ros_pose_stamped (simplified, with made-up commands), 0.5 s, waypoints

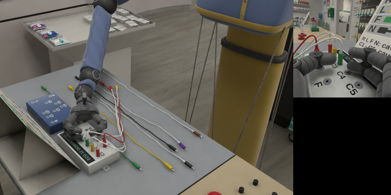R 814 -155 73, 61 79 -3, 79 -61 1, 21, tips 0 -22 158, 15 21 160, -15 21 160. Base. Camera 1382 606 836, -64 -55 -54, -67 75 3
pose: {position: {x: 0.8139, y: -0.1554, z: 0.0733}, orientation: {x: -0.644, y: -0.319, z: -0.625, w: 0.305}}
gripper: {position: 0.0206}
thumb: {thumb_x: 0.0000, thumb_y: -0.0224, thumb_z: 0.1584}
index: {index_x: 0.0152, index_y: 0.0208, index_z: 0.1598}
middle: {middle_x: -0.0152, middle_y: 0.0207, middle_z: 0.1599}
base: {forward: 0.0000, left: 0.0000, turn_left: 0.000}

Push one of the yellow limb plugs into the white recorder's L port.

pose: {position: {x: 0.8136, y: -0.1572, z: 0.0736}, orientation: {x: -0.644, y: -0.318, z: -0.625, w: 0.305}}
thumb: {thumb_x: 0.0000, thumb_y: -0.0226, thumb_z: 0.1593}
index: {index_x: 0.0152, index_y: 0.0204, index_z: 0.1596}
middle: {middle_x: -0.0152, middle_y: 0.0212, middle_z: 0.1602}
base: {forward: 0.0000, left: -0.0001, turn_left: 0.000}
